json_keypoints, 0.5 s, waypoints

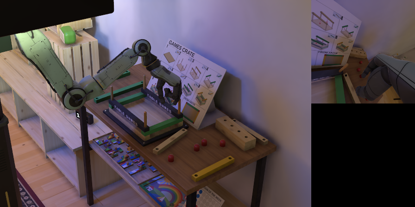R 617 -179 180, -10 -8 -99, 65 -76 0, 18, tips 20 30 149, 20 82 150, 8 52 90, -13 48 80. Base. Camera -540 -1614 1289, 51 68 -52, 80 -60 0
{"arm": {"points": [629.3, -168.4, 299.1, 604.7, -164.1, 180.2, 629.3, -193.0, 180.1], "thumb": [19.7, 30.2, 148.8], "index": [20.1, 82.1, 150.4], "middle": [8.3, 52.4, 89.5], "ring": [-13.4, 48.4, 79.7]}, "base": [0.0, 0.0, 0.000]}

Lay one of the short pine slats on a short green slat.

{"arm": {"points": [590.4, -230.0, 175.1, 585.9, -211.7, 55.1, 594.5, -248.7, 55.2], "thumb": [19.5, 30.3, 148.7], "index": [20.5, 82.2, 150.3], "middle": [8.3, 52.4, 89.6], "ring": [-13.4, 48.3, 79.8]}, "base": [-0.2, 0.0, 0.000]}
